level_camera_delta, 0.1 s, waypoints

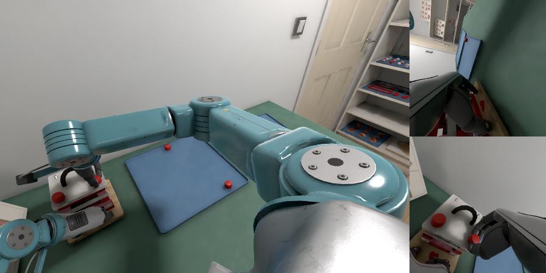R -297 414 356, 0 100 0, -42 0 91, 18, tips 15 31 124, 24 64 125, 6 63 124. L -313 535 297, -28 86 43, -82 2 -58, 46, tips 10 -5 124, 13 -89 125, 6 -43 73. Base. Head -59 37. Camera 559, 0 60 80, 100 0 0

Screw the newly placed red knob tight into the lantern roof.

R500500501500500500485t501502500i500498500m500500500 L500509497498500500499t505499501i503501500m500500499 B500500500 E501500
